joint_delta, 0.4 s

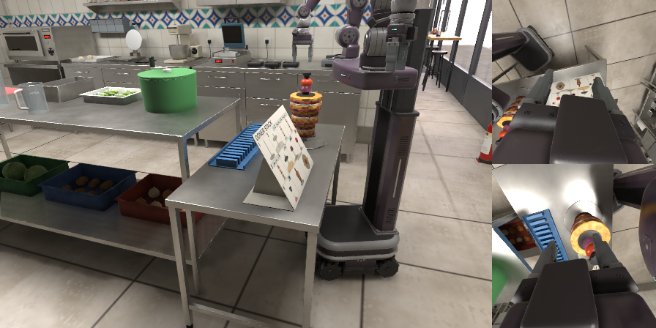R joints 9 -11 19 135 0 38 107, 272 -222 1112, -1 0 -100, -90 44 1, 70. L joints 77 0 4 126 0 45 58, 125 478 1167, 2 10 -100, 71 70 8, 77. Torso joints 797. Base. Camera 651 1520 1328, -4 -91 -41, -100 5 -3

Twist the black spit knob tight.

done
